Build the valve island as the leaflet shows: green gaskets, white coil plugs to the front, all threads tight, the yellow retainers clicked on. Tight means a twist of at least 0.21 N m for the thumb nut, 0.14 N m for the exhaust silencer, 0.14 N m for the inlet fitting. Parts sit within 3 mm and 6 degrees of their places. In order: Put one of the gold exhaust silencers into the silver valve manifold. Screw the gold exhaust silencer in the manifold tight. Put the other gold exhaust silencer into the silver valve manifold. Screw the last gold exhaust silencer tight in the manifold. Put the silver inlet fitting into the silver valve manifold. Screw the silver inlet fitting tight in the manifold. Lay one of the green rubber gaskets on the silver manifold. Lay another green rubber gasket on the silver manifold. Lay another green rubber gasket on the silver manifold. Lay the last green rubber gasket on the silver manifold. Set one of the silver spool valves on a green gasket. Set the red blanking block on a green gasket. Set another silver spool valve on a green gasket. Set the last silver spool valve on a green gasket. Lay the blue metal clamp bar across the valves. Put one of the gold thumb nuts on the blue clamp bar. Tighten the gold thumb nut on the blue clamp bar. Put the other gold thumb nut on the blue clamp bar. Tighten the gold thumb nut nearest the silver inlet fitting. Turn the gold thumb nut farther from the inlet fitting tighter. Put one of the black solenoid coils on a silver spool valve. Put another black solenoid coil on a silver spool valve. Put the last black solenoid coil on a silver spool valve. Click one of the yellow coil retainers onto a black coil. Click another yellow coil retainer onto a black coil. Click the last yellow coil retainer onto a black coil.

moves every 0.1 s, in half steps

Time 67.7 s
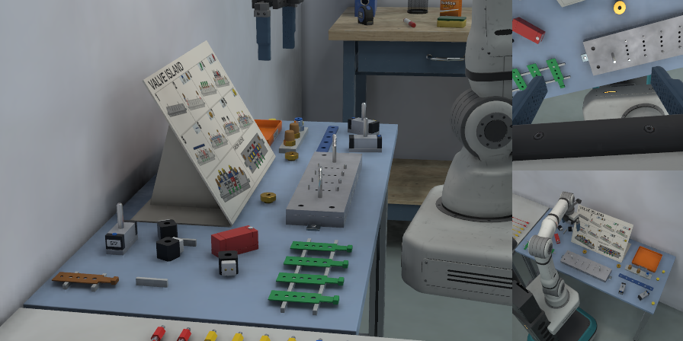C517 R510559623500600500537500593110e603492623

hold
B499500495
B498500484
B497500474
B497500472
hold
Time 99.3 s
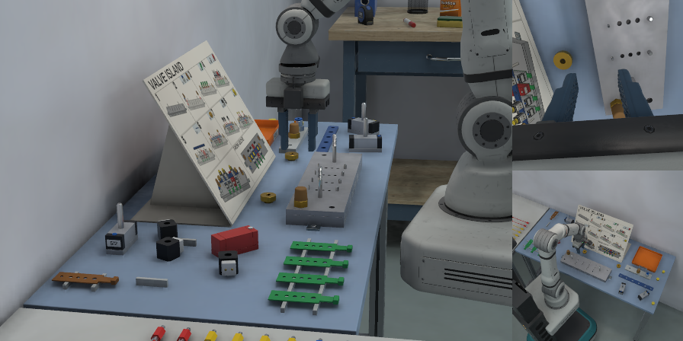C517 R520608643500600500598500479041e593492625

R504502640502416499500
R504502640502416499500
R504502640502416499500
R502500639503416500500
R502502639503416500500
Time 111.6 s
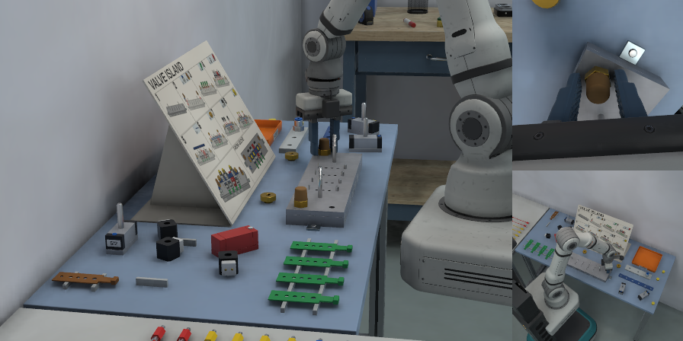C517 R536626692500600500590500543034e580498647

R500500500500376500500
R500500500500376500500
R500500500500376500500
R500500500500376500500
R500500500500376500500
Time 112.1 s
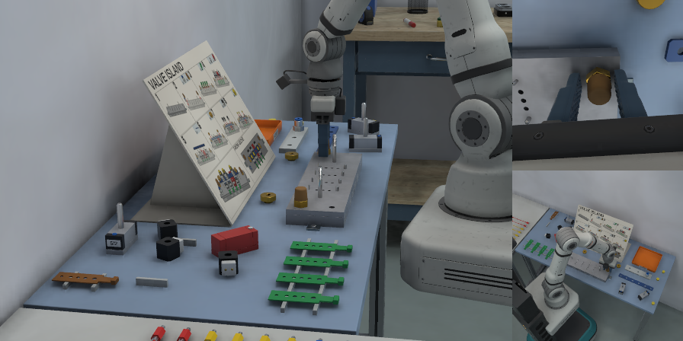C517 R536626692500600500504500600034e580498647

R500498500500374500500
R500498500499374498500
R500500500500376500500
R500500500500376500500
R500500500500376500500
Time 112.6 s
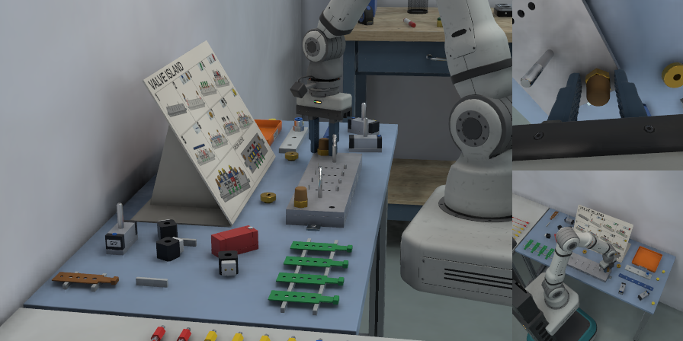C517 R536625692500600500413500549034e580498648

R500500500500384500466
R500500500500424500500
R502500499500468500500
hold
R500500500
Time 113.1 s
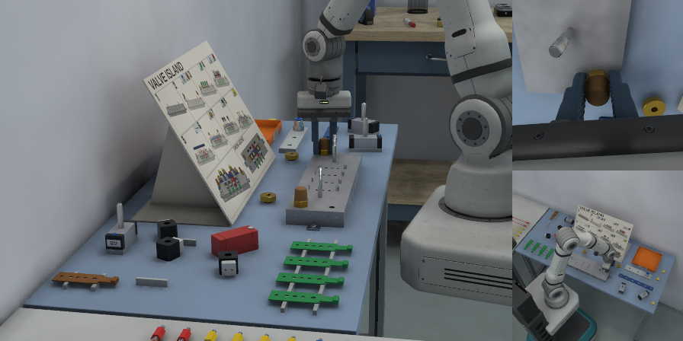C517 R536626692500600500400500506023e580498647

hold
R500500500500508500500
R500500500500548500500
R500500500500594500500
R500500500500620500500
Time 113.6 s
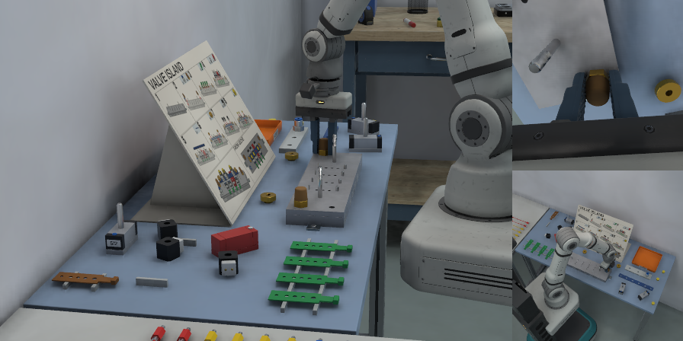C517 R536626692500600500412500547023e580498648

R500500500500624500500
R502500499500624500500
R502500499500624500500
R502500499502624499500
R503500498502626499500
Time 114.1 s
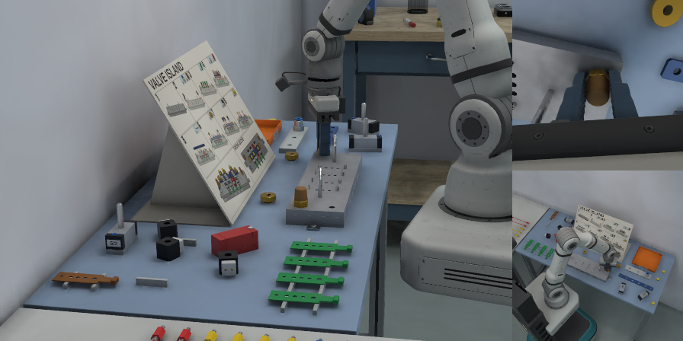C517 R536626692500600500500500600023e580498648

R503500498502626499500
R503500498500624500500
R502500496502624499500
R502498496502624499500
R502498496500626500500
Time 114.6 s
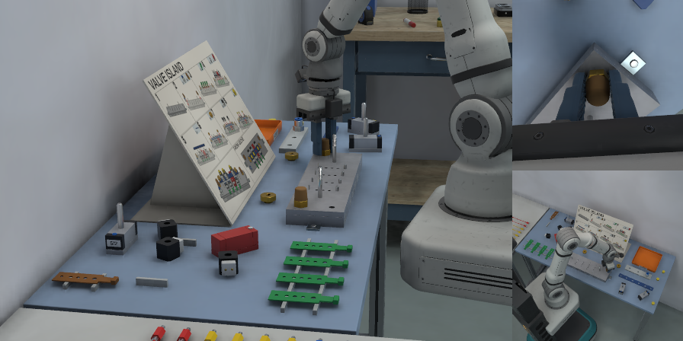C517 R536626692500600500589500546023e580498648

R501498494500626500500
R501498494500624500500
R501498494500624500500
R501498494500624500500
R498498494500626500500
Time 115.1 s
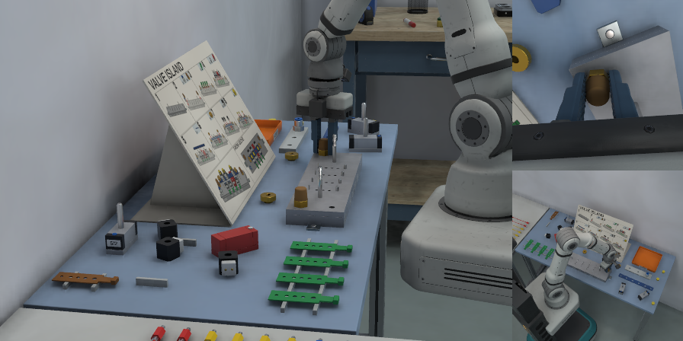C517 R537626692500600500582500442023e580498648

R498498494500626500500
R498498494500624500500
R496498495500624500500
R498498497500624500500
R498498497500626500500
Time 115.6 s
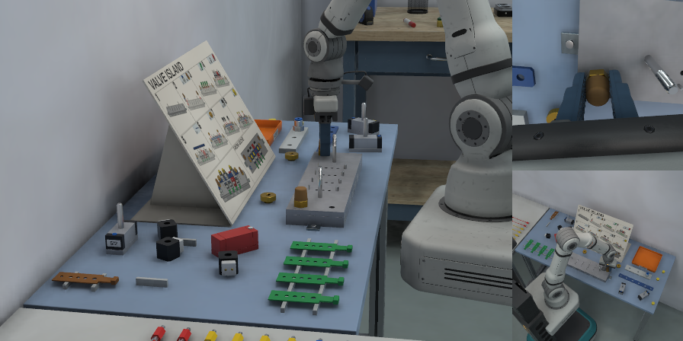C517 R537626692500600500486500401023e580498648

R498498497500618500500
R496498498500576500500
R497498500500530500500
hold
R497498500500500500500
hold
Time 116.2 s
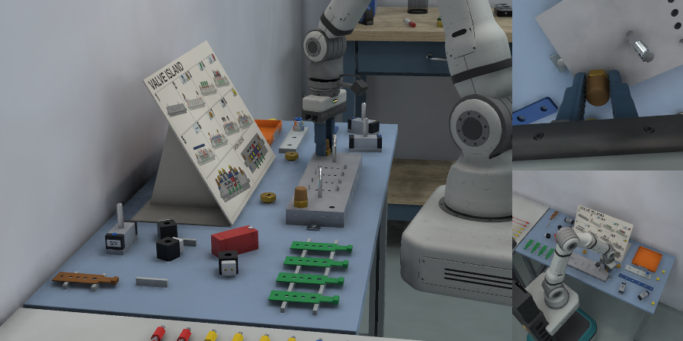C517 R537626692500600500444500417023e580498648

R497498500500500500511
hold
hold
R500500500
R500500500500472500500
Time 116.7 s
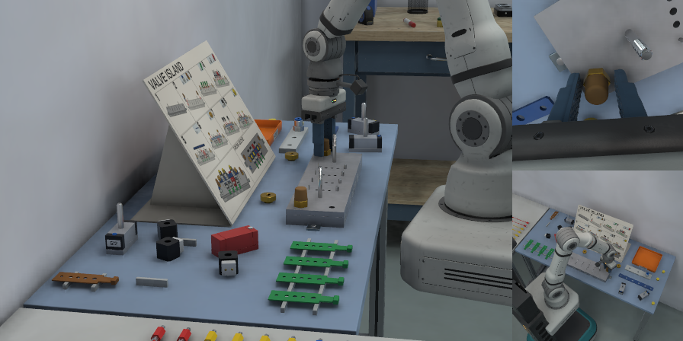C517 R536626692500600500445500416034e580498648

R500500500500426500500
R500500500500390500500
R500500500500378500500
R500500500500376500500
R502500499500376500500
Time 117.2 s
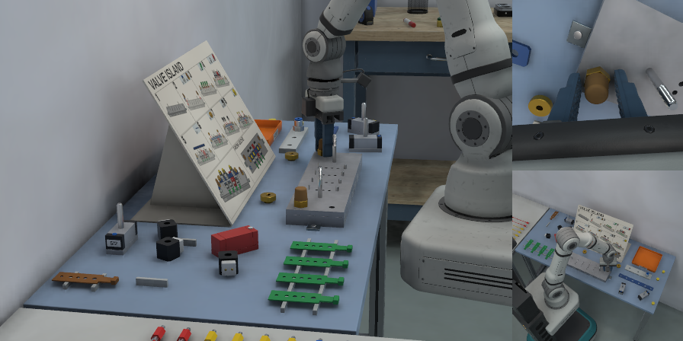C517 R536626692500600500537500407034e580498648

R502500499500376500500
R500498500499376498500
R500498500499376498500
R500500500500374500500
R500500500500374500500
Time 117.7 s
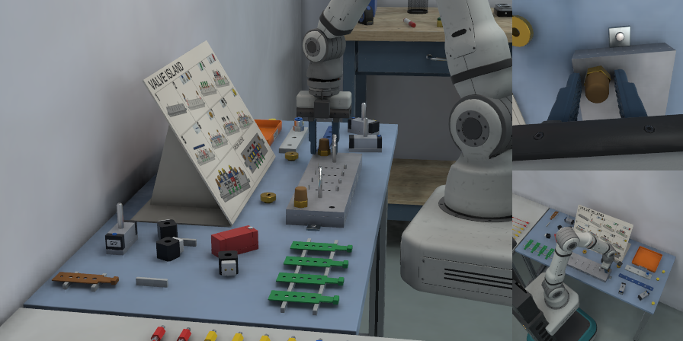C517 R536626692500600501600500490034e580498647

R500500500500376500500
R500500500499376498500
R500500500500376500500
R500500500500376500500
R500500500500376500500
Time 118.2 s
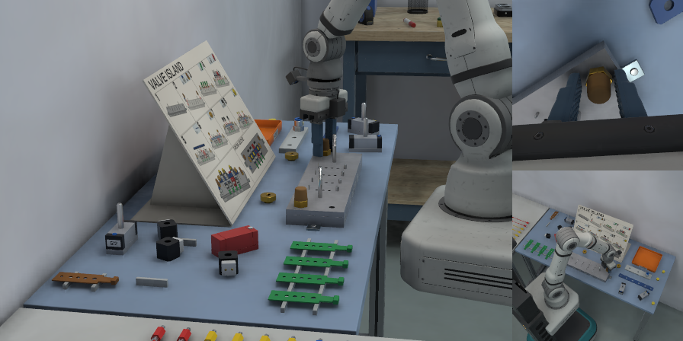C517 R536626692500600501555500584034e580498647

R500500500499376498500
R500500500499374498500
R500500500500374500500
R500498500500376500500
R500498500500376500500
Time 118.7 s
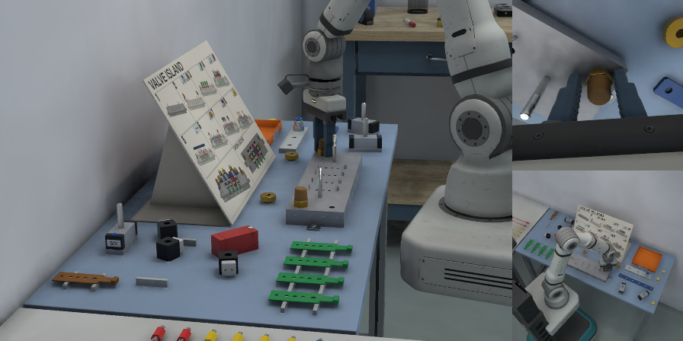C517 R536626692500600500451500587034e580498648

R500500500500376500500
R500500500500376500500
R500500500500376500500
R500500500500400500466
R500500500500448500500
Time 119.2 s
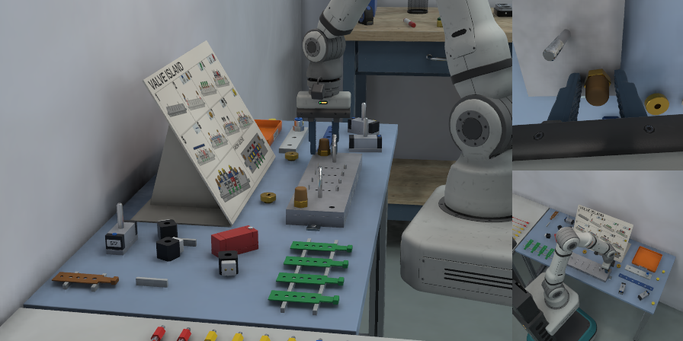C517 R536626692500600500400500508032e580498647

hold
hold
R500498500500500500500
hold
R500498500500526500500
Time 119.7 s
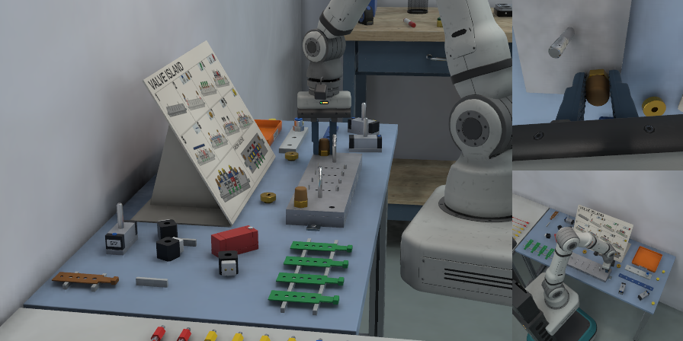C517 R536626692500600500400500507023e580498647

R500500500500572500500
R500500500500608500500
R500500500500622500500
R502500499500626500500
R502500499500626500500
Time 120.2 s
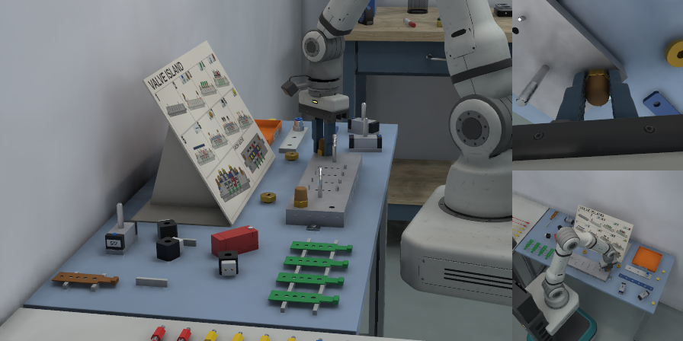C517 R536626692500600500449500586023e580498648

R502500499500624500500
R502500499500624500500
R503500498500624500500
R503500498500626500500
R502500496500626500500
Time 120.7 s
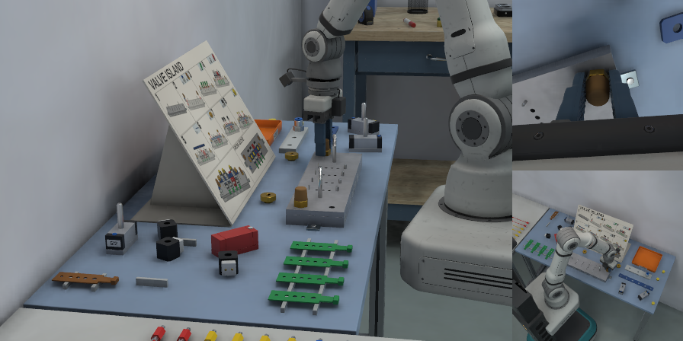C517 R536626692500600500553500585023e580498648

R502500496502626499500
R502500496502624499500
R502500496500624500500
R501500494500624500500
R501500494500626500500
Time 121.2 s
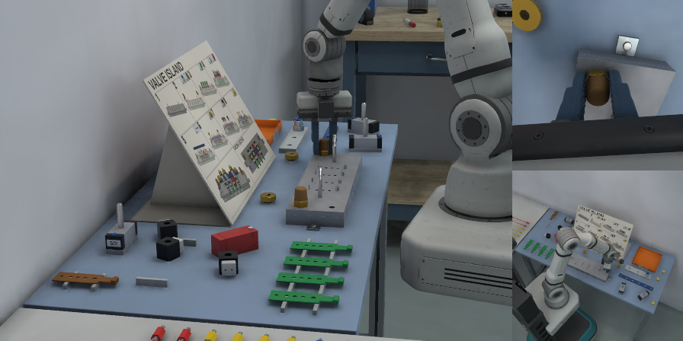C517 R536626692500600500600500493023e580498648

R501500494500626500500
R499500496500624500500
R498500494500624500500
R498500494500624500500
R498500494500626500500
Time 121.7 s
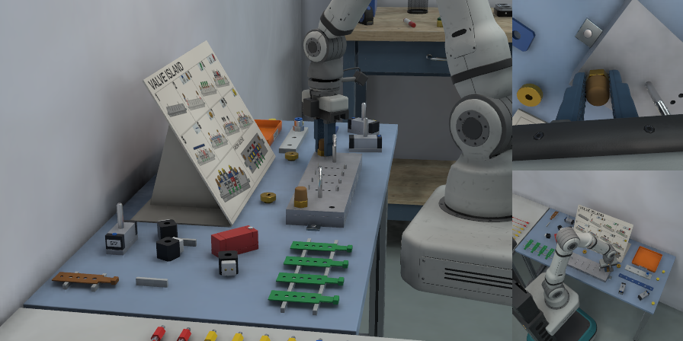C517 R537626692500600500540500408023e580498648

R498500497500626500500
R498500497500624500500
R498500497500624500500
R498500497500598500500
R496500498500552500500
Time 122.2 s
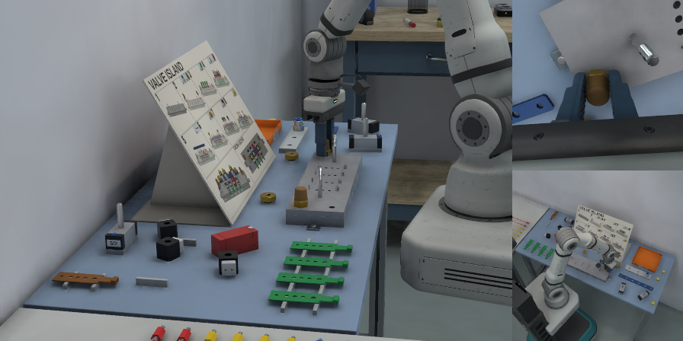C517 R537626692500600500447500415023e580498648

R497500500500516500500
hold
hold
R497500500500498500511
hold
hold
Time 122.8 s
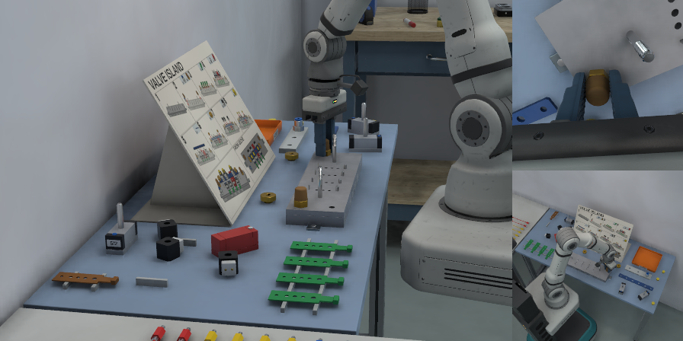C517 R537626692500600500444500417027e580498648

R499500498
R502500499500492500500
R500500500500456500500
R500500500500416500500
R500500500500394500500
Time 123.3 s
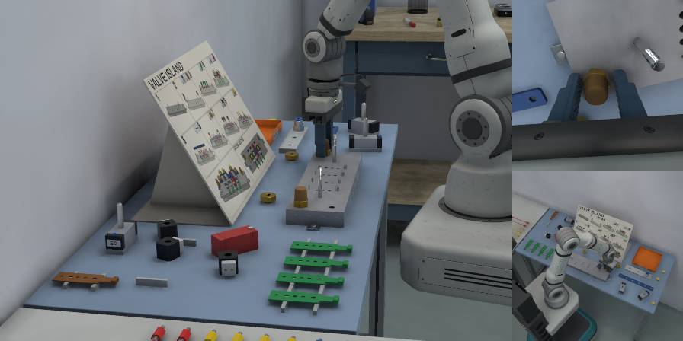C517 R536626692500600500470500404034e580498648

R500498500500388500500
R500498500500388500500
R500500500500388500500
R500500500500388500500
R500500500499388498500
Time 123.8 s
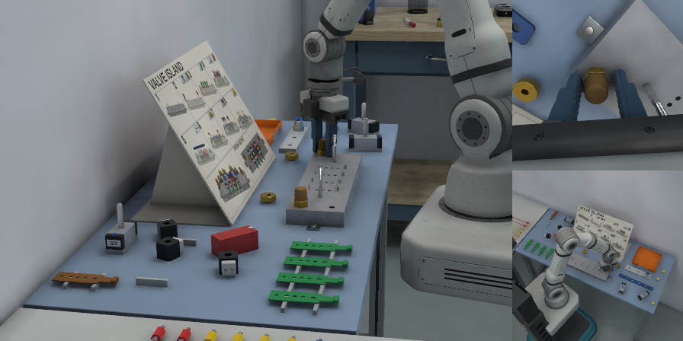C517 R536626692500600501563501422034e580498648

R500500500499388498500
R500500500500388500500
R500500500500388500500
R502500499500388500500
R500500500499388498500
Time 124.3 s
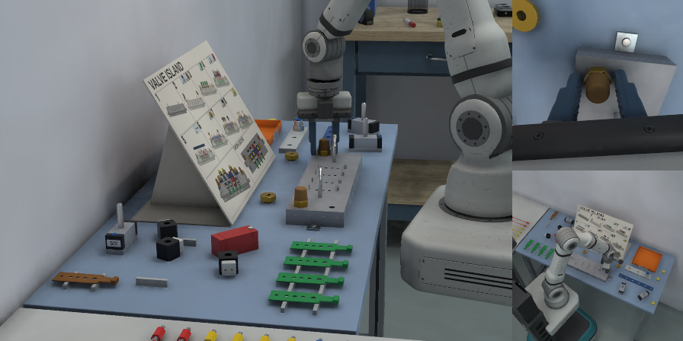C517 R536626692500600501600500509034e580498648

R500498500500388500500
R500498500500388500500
R500500500500396500466
R500500500499432498500
hold
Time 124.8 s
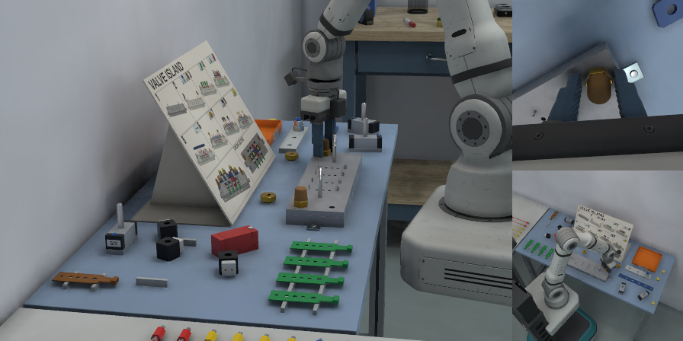C517 R536626692500600500557500582034e580498648

R500500500500494500500
hold
hold
R499500498500508500500
R499500498500544500500
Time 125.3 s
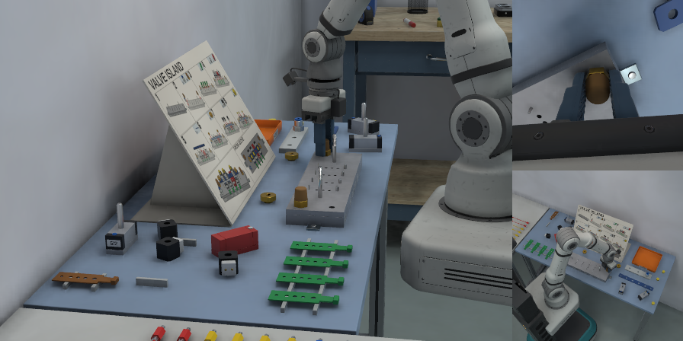C517 R536626692501600500556499583023e580498648

R499500498500582500500
R499500498501604502500
R499500498501610502500
R499500498501610502500
R499500498501610502500
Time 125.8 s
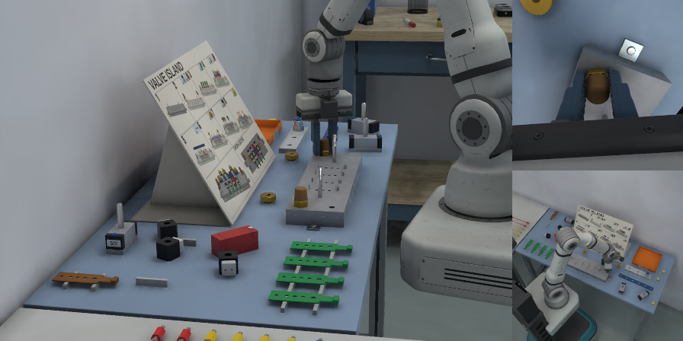C517 R536626692500600500599500515023e580498648

R499500498501610502500
R499500498500610500500
R500500497500610500500
R500500497503610500500
R500500497502612499500
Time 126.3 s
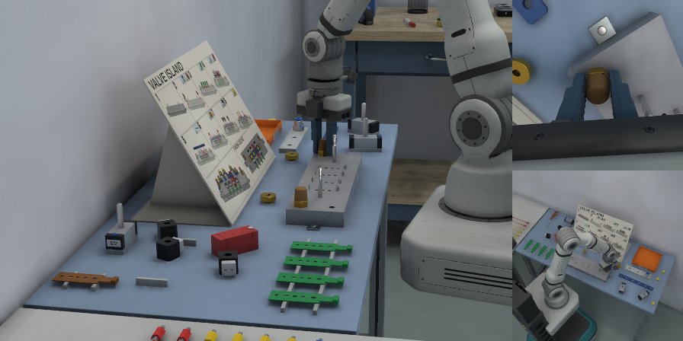C517 R536626692500600500570500429023e580498648

R500500497500608500500
R500500497500594500500
R500500497500576500500
R500500497500556500500
R500500497500542500500
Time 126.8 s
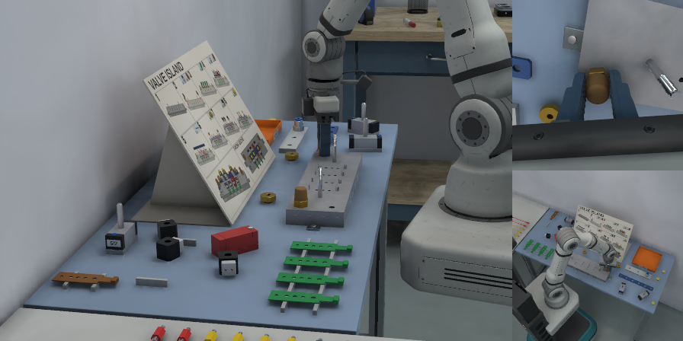C517 R536626692500600500505500400023e580498648

R500500497500530500500
R500500497500526500500
R503500498500520500500
hold
hold
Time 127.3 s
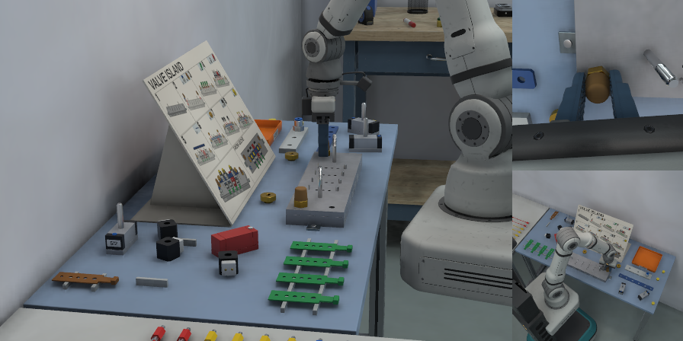C517 R536626692500600500491500400024e580498648

R503500498500508500510
hold
hold
R500500500
R500494500
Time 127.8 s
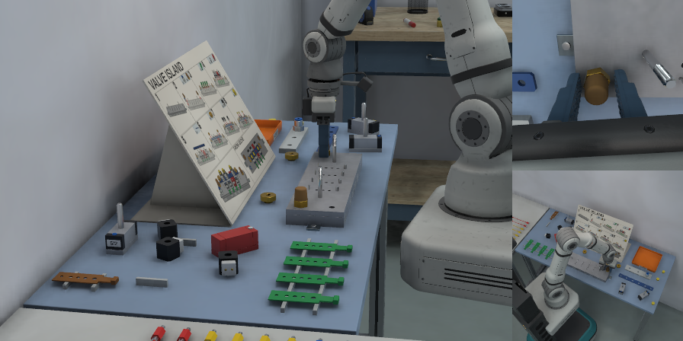C517 R536626692500600500488500401034e580498648

R500468500
R500438503500496500508
R496424521500478500500
R494430542500456500500
R490452563499436498500
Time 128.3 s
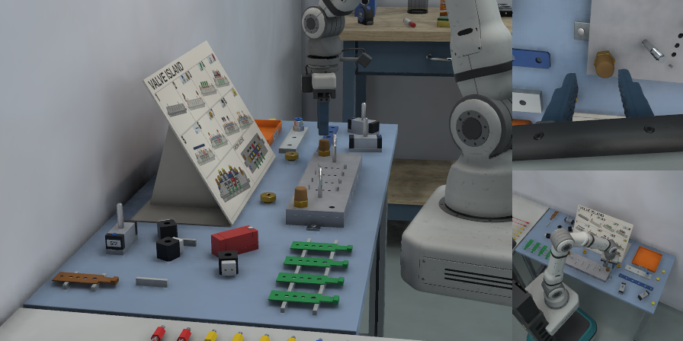C517 R536613696500600500503500400042e586496643

R490474573499424498500
R489490578500418500500
R488496580500416500500
R489498578500416500500
R486500578500416500500
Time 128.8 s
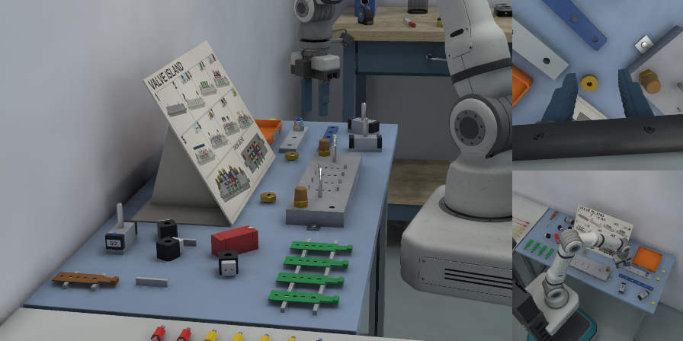C517 R533609715500600500567500425042e581500654

R488500580500416500500
R489500578500416500500
R489502578500416500500
R489502578501416502500
R488504577501416502500
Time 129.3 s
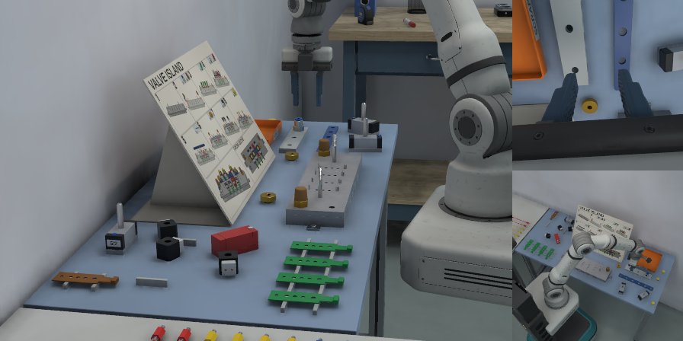C517 R530609735500600500599500490042e575507667

R488506577501416502500
R488512577502418499500
R488516574502422499500
R491522564500430500500
R492526556500440500500
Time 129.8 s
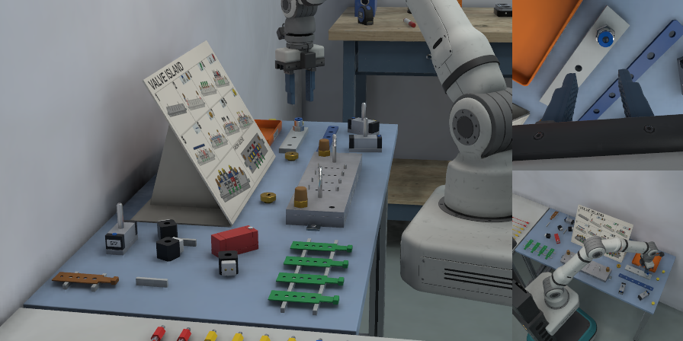C517 R527612754500600500583500556042e571517680

R495536539500456500500
R495538526501472502500
R500528513501486502500
hold
R500500500
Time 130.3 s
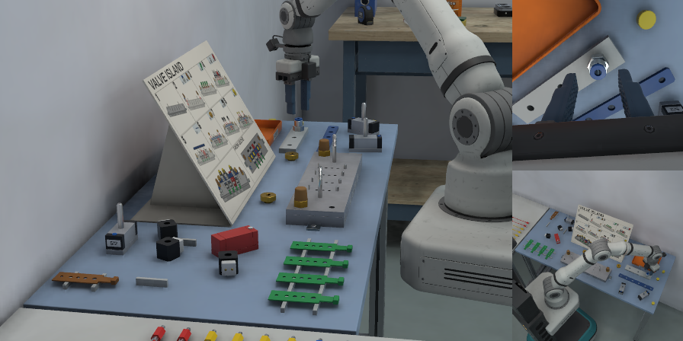C517 R526619760500600500568500574042e568523686

hold
hold
R500510500
R500522500500498500500
R500542500
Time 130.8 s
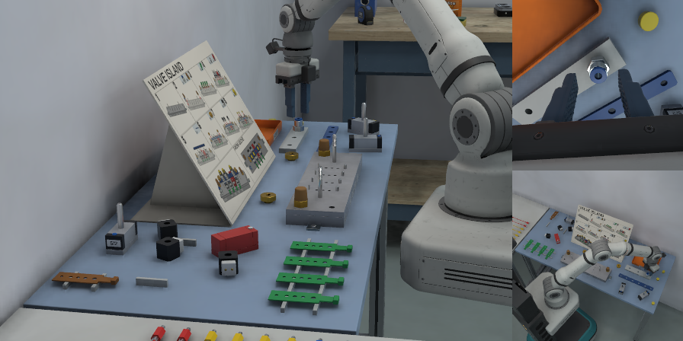C517 R526622760500600500567500574042e568524687

R502552499
R502544499
R500524500
R500508500
R500504500500500500460
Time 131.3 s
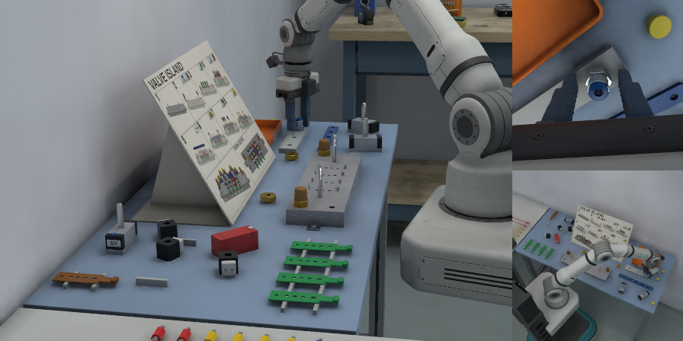C517 R526630760500600500567500574042e567527689

R500502500500500500460
R500500500500500500460
R502500499500500500464
hold
hold
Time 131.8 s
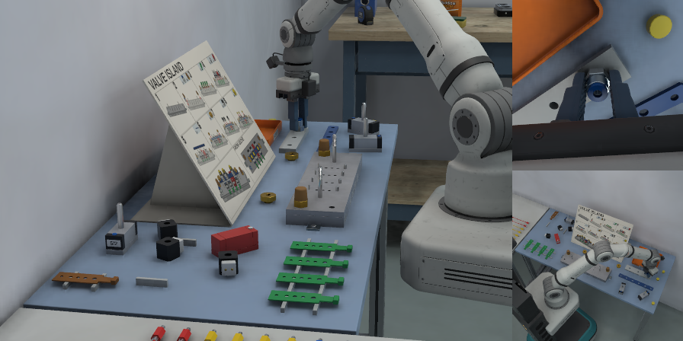C517 R526630760500600500567500574023e567527689

R500496500
R500474500
R499448496502496499500
R500424477500482500500
R502416453500464500500
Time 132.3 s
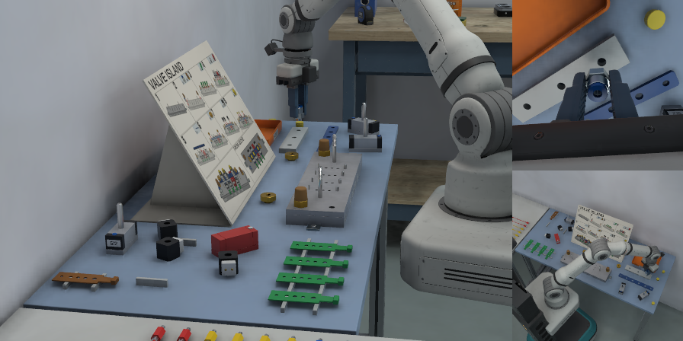C517 R526619757500600500561500579023e568523685

R504426422500444500500
R504444396499426498500
R504462386499418498500
R506474385499416498500
R506484385497416500500
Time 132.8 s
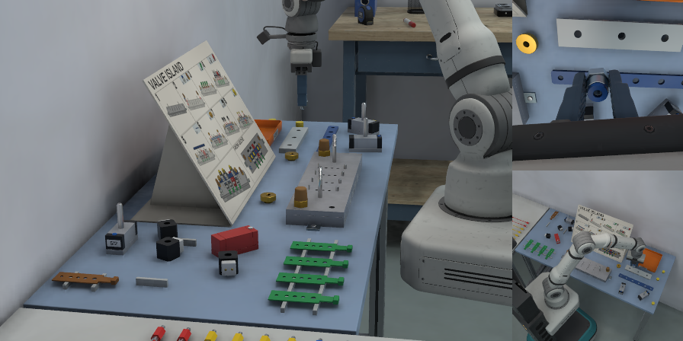C517 R527608731500600501500499600023e574507666

R506490385497416500500
R505494388498416501500
R507496387500416500500
R506498385500416500500
R504500386499416498500
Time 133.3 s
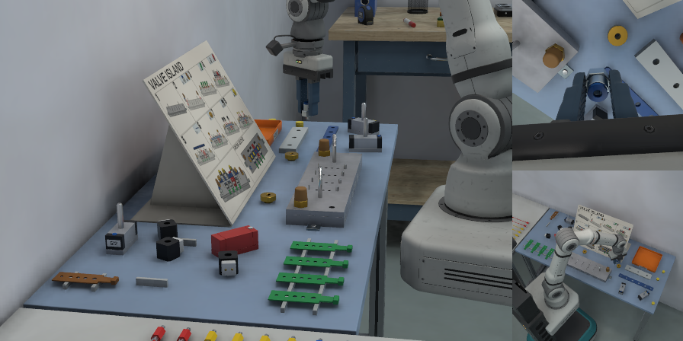C517 R529607702500600501432499574023e582498648

R504500386497416500500
R505498388497416500500
R507498387498416501500
R504498386500416500500
R504500386499416498500
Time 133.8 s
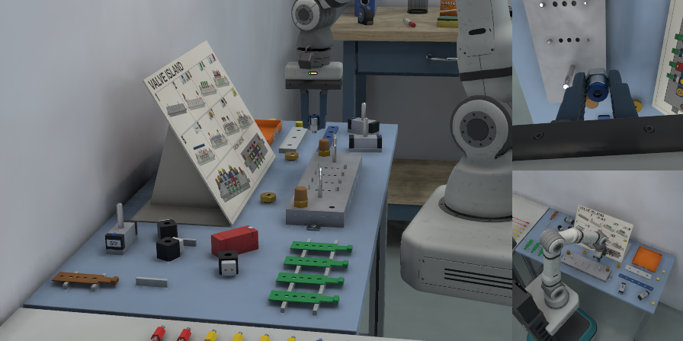C517 R530607673500600501400500508023e591493633

R504500386497416500500
R504500386497416500500
R504498386498416501500
R504498386497416500500
R504498386497416500500
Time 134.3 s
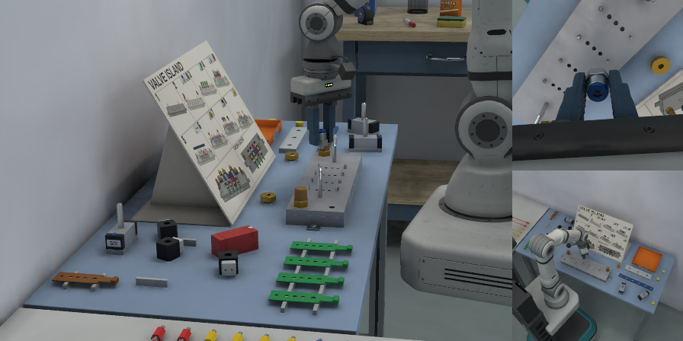C517 R532607645500600501421501439023e601492624

R504500386497416500500
R504500386497416500500
R503502388497418500500
R500508394499424498500
R502528416497440500500
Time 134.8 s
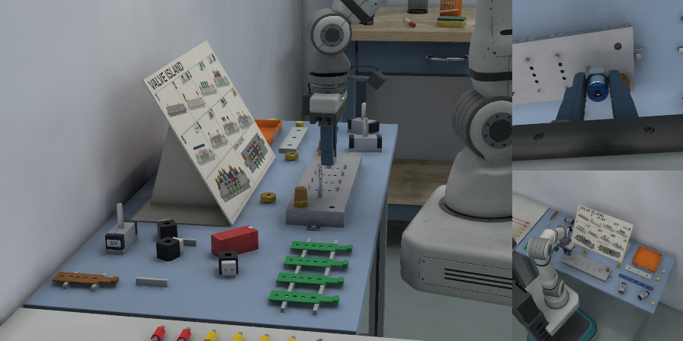C517 R533608617500600501480501402023e605492623

R502548443497458500500
R501556472497478500500
R500552490
R499532498
hold
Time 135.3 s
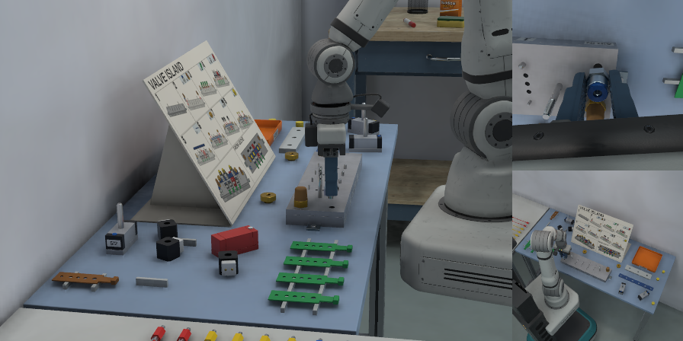C517 R533620612501600500494500400023e595492621

hold
hold
hold
R502506499501500502500
R503514500
R503518500
